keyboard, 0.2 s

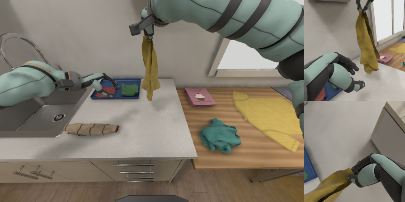R -9 79 411, 0 85 53, -35 -50 79, 0, tips 14 38 103, 18 47 105, 4 47 104. L -149 244 321, 62 78 3, -27 25 -93, 26, tips 12 -20 104, 18 -58 105, 3 -59 105. Base. Head 0 35. Camera 1365, 0 68 73, 100 0 0

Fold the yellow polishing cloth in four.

R> a7 w4 e6 j4
